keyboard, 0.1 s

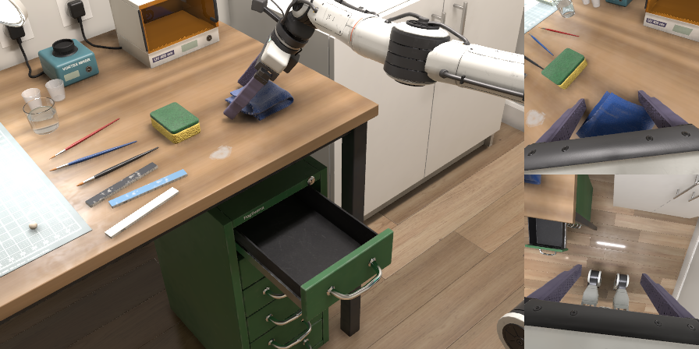R 405 460 1142, 0 100 0, 79 0 61, 128. L -101 698 1150, -62 77 14, 21 -1 98, 114. Camera 1478, -4 62 78, 100 7 0

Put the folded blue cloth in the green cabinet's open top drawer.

L> f1
